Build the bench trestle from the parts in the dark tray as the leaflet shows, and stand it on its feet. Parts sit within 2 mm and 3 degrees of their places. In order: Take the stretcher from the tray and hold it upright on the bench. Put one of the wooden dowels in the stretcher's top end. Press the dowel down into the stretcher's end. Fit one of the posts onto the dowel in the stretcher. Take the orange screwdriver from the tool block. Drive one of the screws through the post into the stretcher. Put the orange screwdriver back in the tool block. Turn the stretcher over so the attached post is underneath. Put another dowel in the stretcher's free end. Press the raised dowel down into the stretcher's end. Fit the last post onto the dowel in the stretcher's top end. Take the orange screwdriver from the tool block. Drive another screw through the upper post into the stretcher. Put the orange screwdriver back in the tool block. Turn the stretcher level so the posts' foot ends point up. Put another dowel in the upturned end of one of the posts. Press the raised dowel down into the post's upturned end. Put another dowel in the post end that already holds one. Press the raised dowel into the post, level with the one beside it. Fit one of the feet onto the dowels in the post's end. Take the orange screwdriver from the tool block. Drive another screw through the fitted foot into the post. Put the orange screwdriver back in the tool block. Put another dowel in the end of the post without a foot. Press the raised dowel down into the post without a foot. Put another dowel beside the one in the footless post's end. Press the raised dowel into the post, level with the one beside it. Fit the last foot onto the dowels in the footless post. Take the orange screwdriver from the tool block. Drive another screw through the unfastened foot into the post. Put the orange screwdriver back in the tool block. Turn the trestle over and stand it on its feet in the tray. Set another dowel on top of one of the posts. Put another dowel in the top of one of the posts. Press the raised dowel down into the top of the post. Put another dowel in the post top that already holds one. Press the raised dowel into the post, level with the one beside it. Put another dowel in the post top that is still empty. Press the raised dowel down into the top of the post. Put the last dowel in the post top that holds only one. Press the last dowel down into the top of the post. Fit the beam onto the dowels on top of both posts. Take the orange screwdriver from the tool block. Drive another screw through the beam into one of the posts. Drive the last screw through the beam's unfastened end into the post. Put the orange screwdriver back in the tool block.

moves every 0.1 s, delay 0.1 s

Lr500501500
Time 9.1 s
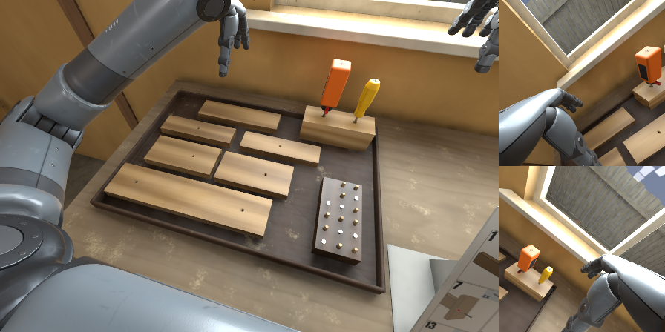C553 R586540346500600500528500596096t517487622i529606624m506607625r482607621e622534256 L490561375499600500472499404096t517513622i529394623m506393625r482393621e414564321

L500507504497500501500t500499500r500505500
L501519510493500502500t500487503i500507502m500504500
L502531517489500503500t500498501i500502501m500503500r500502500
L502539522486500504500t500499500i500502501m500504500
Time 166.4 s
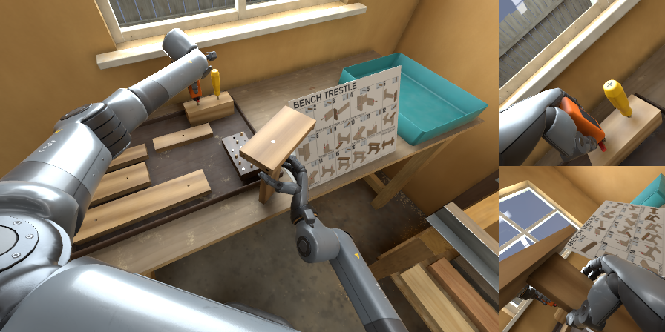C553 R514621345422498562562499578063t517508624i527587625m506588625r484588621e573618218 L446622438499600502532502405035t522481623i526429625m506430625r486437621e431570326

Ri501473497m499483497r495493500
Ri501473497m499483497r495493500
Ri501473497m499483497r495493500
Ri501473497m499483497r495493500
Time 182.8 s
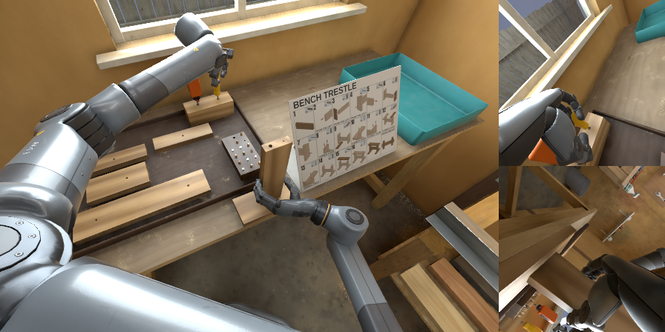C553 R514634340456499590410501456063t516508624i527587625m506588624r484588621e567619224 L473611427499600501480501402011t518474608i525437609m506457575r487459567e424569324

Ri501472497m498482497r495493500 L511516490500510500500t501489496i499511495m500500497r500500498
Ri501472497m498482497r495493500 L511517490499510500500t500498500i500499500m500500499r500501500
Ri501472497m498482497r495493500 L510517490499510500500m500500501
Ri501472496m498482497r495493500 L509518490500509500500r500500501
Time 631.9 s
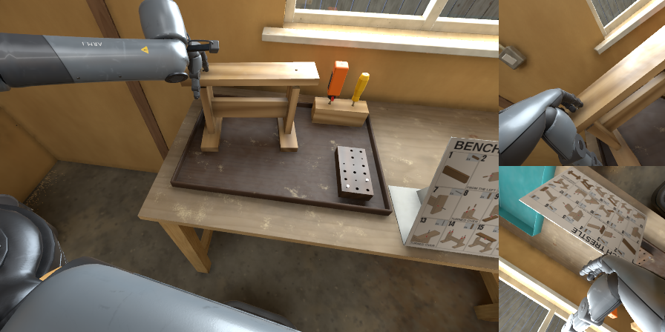C553 R642552341526499597500600501090t517493624i528599625m506600624r483601621e620522209 L463589397500600507500507400096t517511622i529395624m506394623r482395621e396531310

Lm500502504
Lm500503504
hold
hold
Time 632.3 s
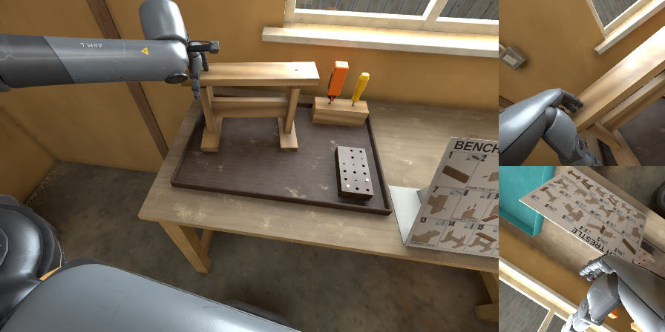C553 R642552341526499597500600501090t517493624i528599625m506600624r483601621e620522209 L463589397500600508500508400096t517511622i529395624m506394624r482395621e396531310

hold
hold
L499510502
L499499502
L500489503m500504502
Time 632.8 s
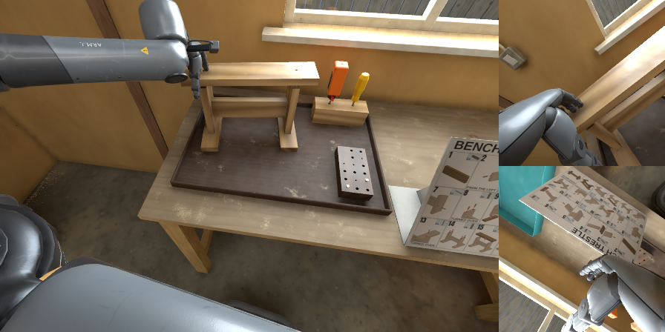C553 R642552341526499597500600501090t517493624i528599625m506600624r483601621e620522209 L463589397500600506500506400096t517511622i529395624m506394625r482395621e396530309

L503483501e505489502
L517485499m500500499e510493509
L534492498499501500500m500498498
L550499499
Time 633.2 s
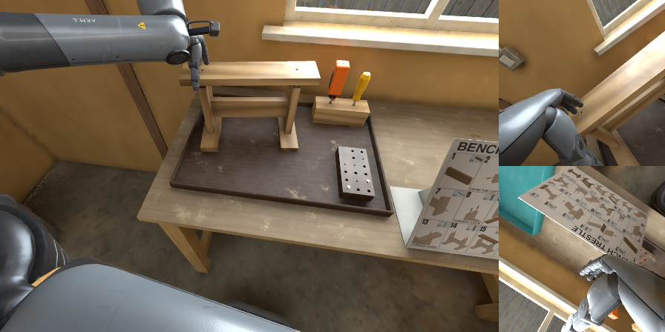C553 R642553341526500597500600500090t517493624i528599625m506600624r483601621e620521207 L464584396500600501500501400096t517511622i529395624m506397627r482395621e398527309

L559502501500501500500
L562503502500501500500m500499499e539505529
L562501500500501500500e544503527
L562500498500502500500e546504524
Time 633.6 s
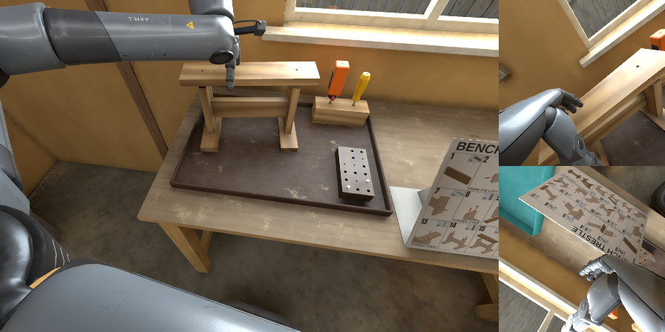C553 R642553341526500597500600500090t517493624i528599625m506600624r483601621e620522207 L490584396500600500498500400096t517511622i529395624m506395625r482395621e412530321

L562500498e550503521
L563501499
L560502500501501500500
L548501500
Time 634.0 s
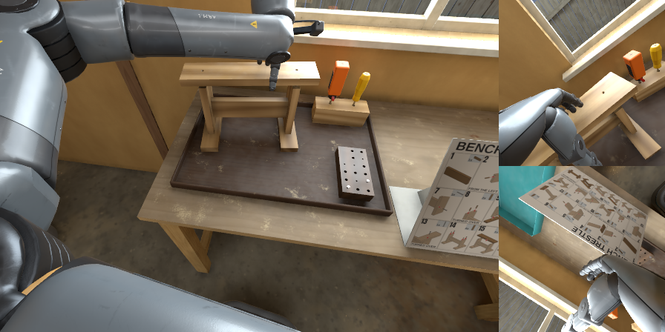C553 R642553341526500597500600500090t517493624i528599625m506600624r483601621e620522208 L517584396500600499497499400096t517511622i529395624m506395624r482395621e434531331

L532500500501501499500
L515503499
L503506499
L498509500
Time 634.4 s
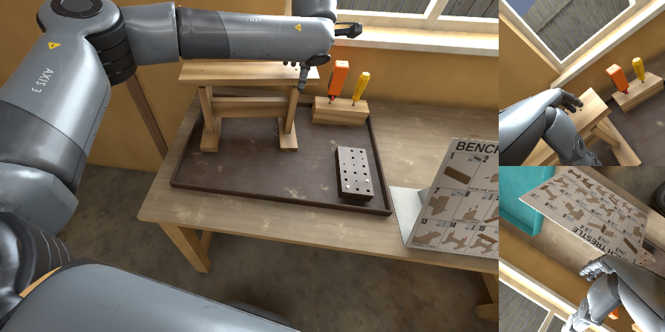C553 R641553341526500597500600500090t517493624i528599625m506600624r483601621e619522207 L532585396500600500495500400096t517511622i529395624m506395624r482395621e447534333

L499510501
L500509501
L501510500
L500512500e500501500
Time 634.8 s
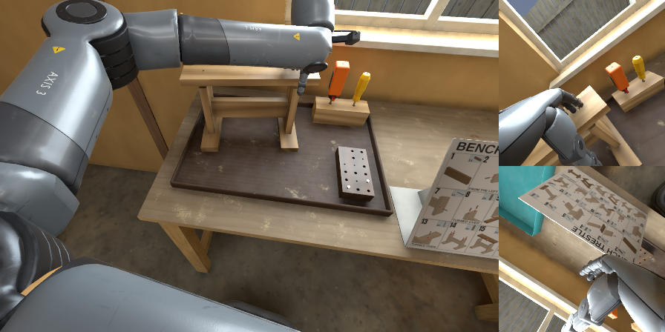C553 R642553341526500597500600500090t517493624i528599625m506600624r483601621e620522208 L532587396501600501495501400096t517511622i529395624m506395624r482395621e447535333

L500515501m500500501
L500517501
L500519501m500501502
L500521502
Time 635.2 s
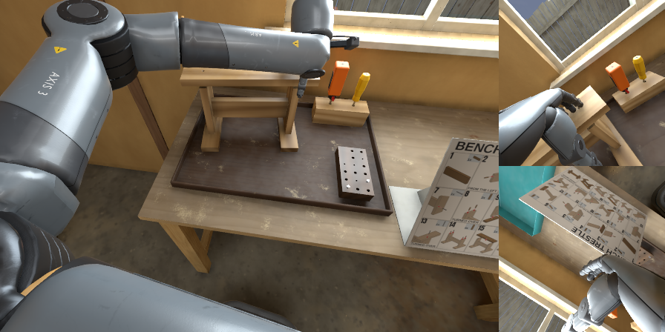C553 R642552341526500597500600500090t517493624i528599625m506600624r483601621e620522209 L532589397501600504496504400096t517511622i529395624m506394623r482395621e447535334

L500523502
Lm500502503
hold
hold
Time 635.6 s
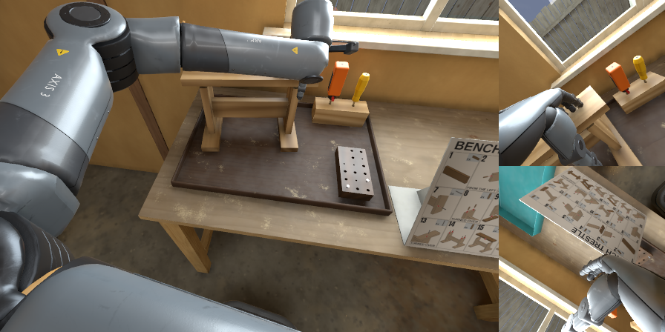C553 R642552341526499597500600501090t517493624i528599625m506600624r483601621e620522209 L533590397501600507496507400096t517511622i529395624m506393623r482395621e448536335

Lm500503504
hold
Lm500503504
Lm500504503
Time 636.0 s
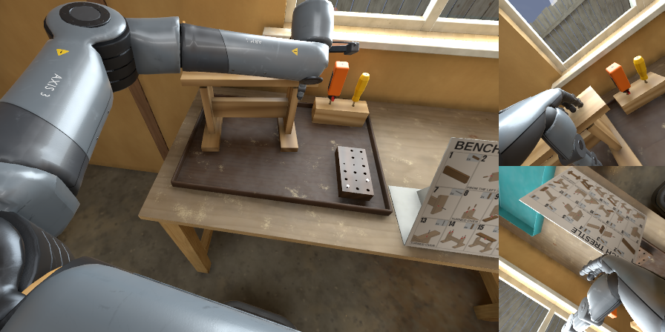C553 R642552341526499597500600501090t517493624i528599625m506600624r483601621e620522209 L533589397501600508496508400096t517511622i529395624m506393624r482395621e447536335

hold
hold
hold
hold
Lm500505502
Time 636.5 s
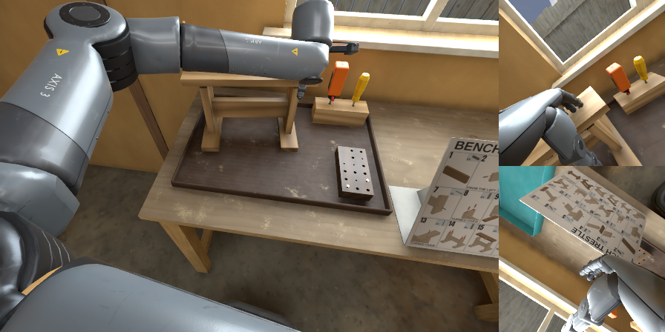C553 R642552341526499597500600501090t517493624i528599625m506600624r483601621e620522209 L533589397501600508496508400096t517511622i529395624m506394625r482395621e447536335

hold
hold
Lm500505503
hold
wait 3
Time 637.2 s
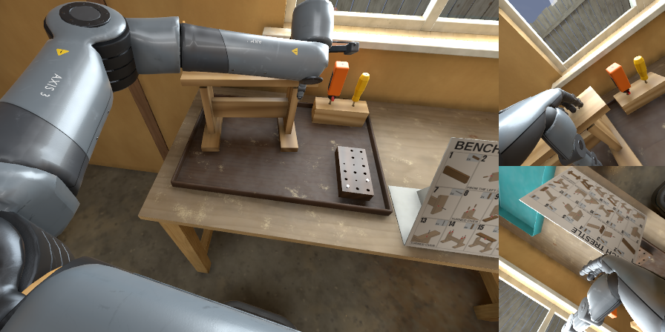C553 R642552341526499597500600501090t517493624i528599625m506600624r483601621e620522209 L533589397501600508496508400096t517511622i529395624m506394624r482395621e447536335

hold
hold
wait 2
Lm500506503
hold
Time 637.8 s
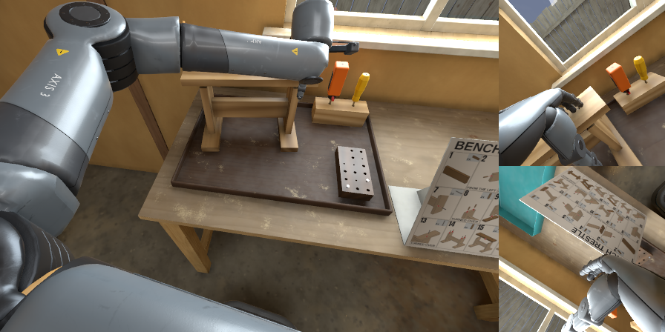C553 R642552341526499597500600501090t517493624i528599625m506600624r483601621e620522209 L533589397501600508496508400096t517511622i529395624m506394624r482395621e447536335

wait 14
Lm500507502
hold
hold
Lm500506503
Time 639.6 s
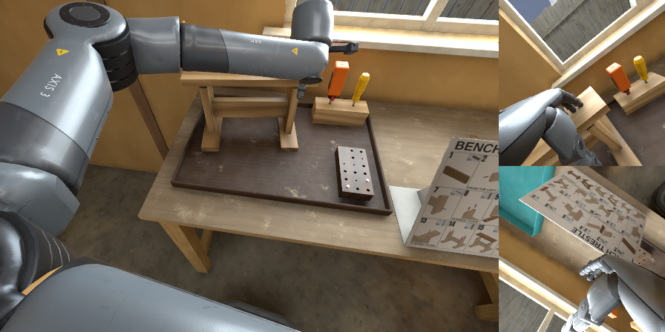C553 R642552341526499597500600501090t517493624i528599625m506600624r483601621e620522209 L533589398501600508496508400096t517511622i529395624m506395624r482395621e447536335

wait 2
L500525502
L500528502
L500531502
L499533502
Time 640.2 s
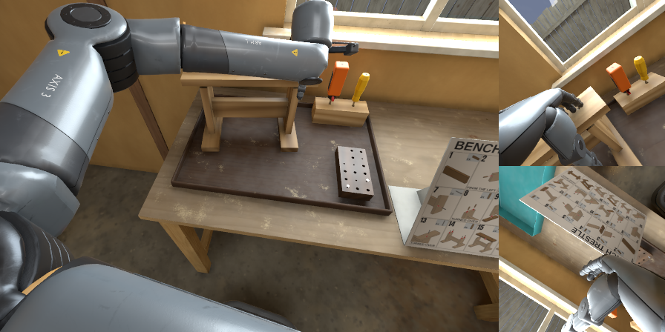C553 R642552341526499597500600501090t517493624i528599625m506600624r483601621e620522210 L533590398501600508496509400096t517511622i529395624m506395624r482395621e448537335

Lm500507504
hold
hold
L499531504m500509504
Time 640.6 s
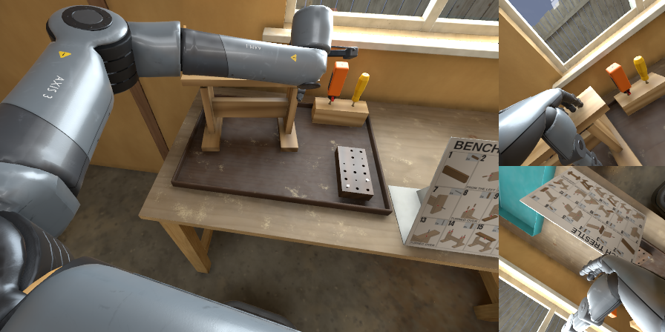C552 R642552342526499597500600501090t517493624i528599625m506600624r483601621e621522210 L533590398501599510496511401096t517511622i529395624m506393623r482395621e447537336

Lm500509505
Lm500510505
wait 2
L499521504
L499511504m500511504
L500504504m500511504
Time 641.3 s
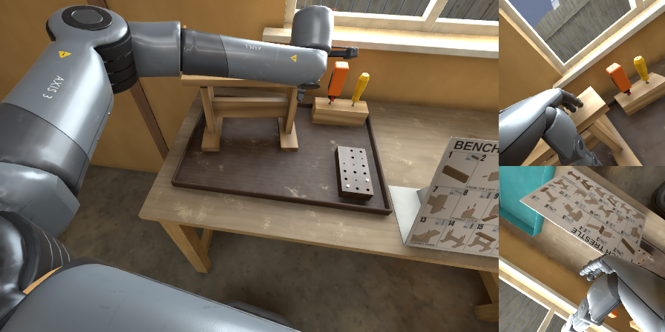C552 R642552342526499597500600501090t517493624i528599625m506600624r483601621e621522210 L533590398500599510496510401096t517511622i529395624m506393625r482395621e447537336

L500498502m500510503
L500490500e502491499
L497483499495501500500m500506500
L485485499m500496497
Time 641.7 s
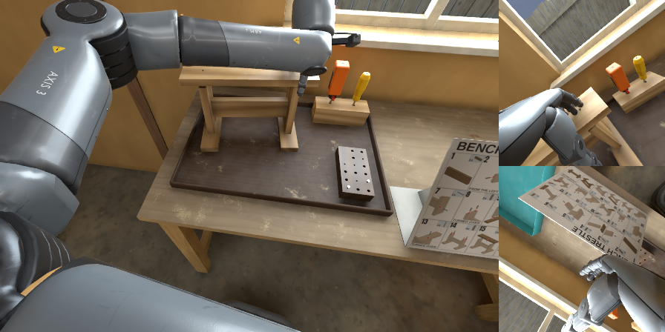C553 R642553341526500597500600500090t517493624i528599625m506600624r483601621e620522207 L532588396500600503496503400096t517511622i529395624m506400628r482395621e447534333

L471494499m500492496
L457501500m500492497
L449502501e457496491
L446502501e455495487
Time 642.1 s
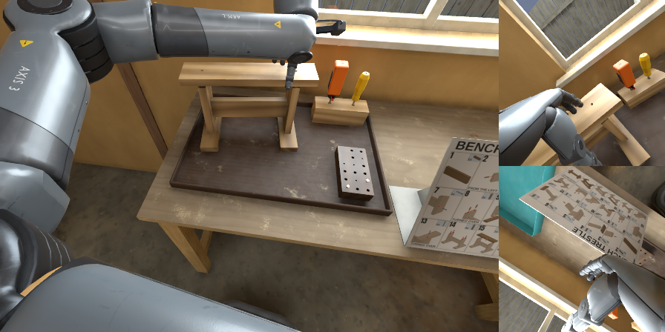C553 R641553341526500597500600500090t517493624i528599625m506600624r483601621e619522208 L524583396500600501495501400096t517511622i529395624m506398625r482395621e436532332

L448501500e457496484
L448501499e460496482
L448501500
L447502500
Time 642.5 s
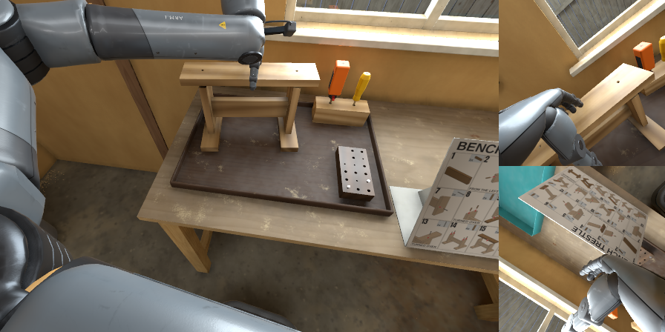C553 R642553341526500597500600500090t517493624i528599625m506600624r483601621e620522207 L498584396500600501495501400096t517511622i529395624m506395624r482395621e418530325

L447502500
L447502500
L449501501
L460500500
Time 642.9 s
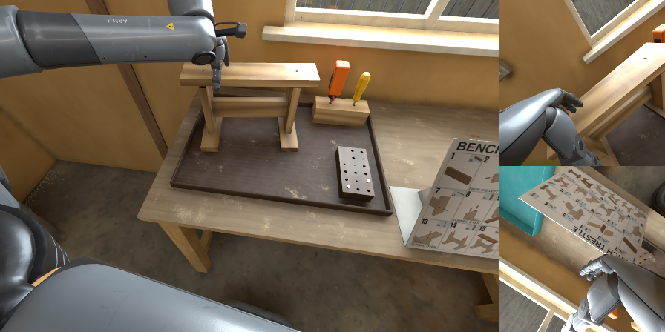C553 R642553341526500597500600500090t517493624i528599625m506600624r483601621e620522207 L478584396500600500495500400096t517511622i529395624m506395624r482395621e403529314

L473501500
L487504500
L496508500
L500510500
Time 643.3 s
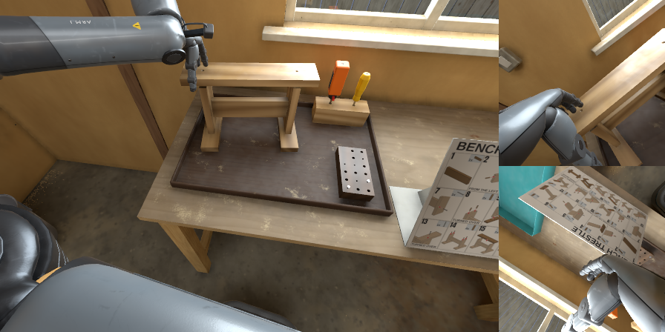C553 R642553341526500597500600500090t517493624i528599625m506600624r483601621e620522208 L463585396500600500495500400096t517511622i529395624m506395624r482395621e396528307

L500511500e501500501
L500511500
L500513500
L499516500
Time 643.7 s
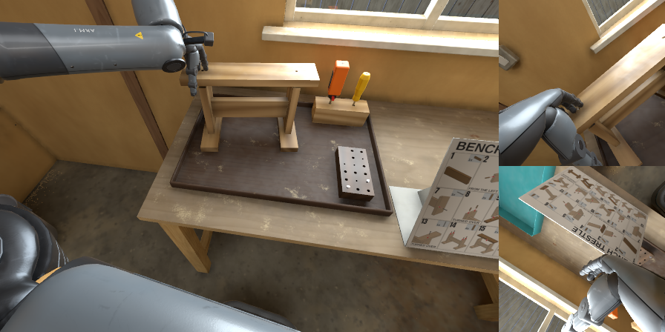C553 R642553341526500597500600500090t517493624i528599625m506600624r483601621e620522208 L463588396500600501495501400096t517511622i529395624m506395624r482395621e396529308

L499519501
L499522502m500501502
L499525502
L499528501m500500503
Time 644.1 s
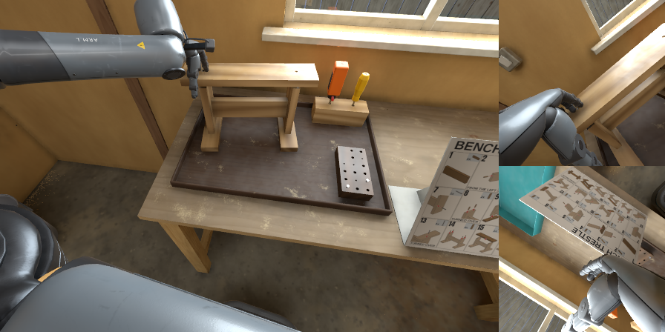C553 R642552341526499597500600501090t517493624i528599625m506600624r483601621e620522209 L463589397500600505495505400096t517511622i529395624m506395623r482395621e396530309

L499531501
L499530502m500501504
hold
Lm500502505
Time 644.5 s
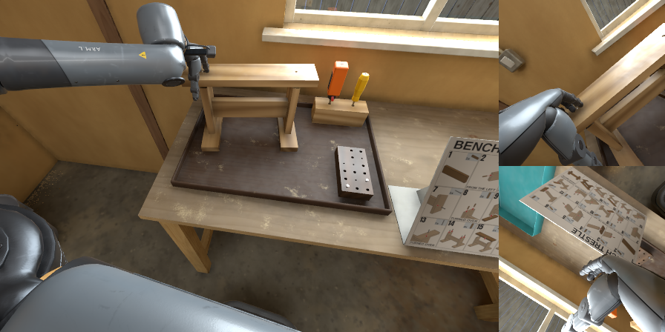C552 R642552342526499597500600501090t517493624i528599625m506600624r483601621e620522210 L463590398500600509495509401096t517511622i529395624m506394622r482395621e395531310

R500503508
L499529503
Lm500502504
hold
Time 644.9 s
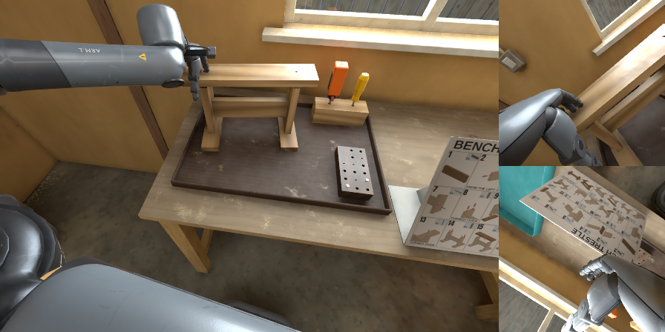C552 R642552341526499597500600501090t517493624i528599625m506600624r483601621e620522210 L463590398500599510496510401096t517511622i529395624m506394624r482395621e395531310

Lm500503504
hold
L498530504
Lm500503503
L499523504
L499514504
L499506504
